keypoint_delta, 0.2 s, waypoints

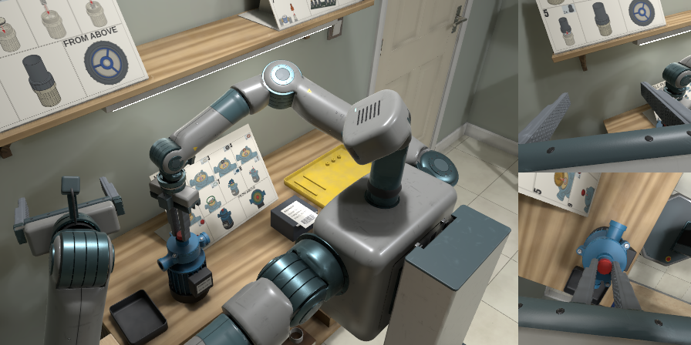R -225 907 914, 0 100 0, 84 0 -54, 24. L -357 543 647, -44 28 85, 89 3 45, 128. Base. Camera 1939, -1 61 79, 100 1 0

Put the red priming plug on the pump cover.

R499501500488500508513500492 L500500500 B500500500
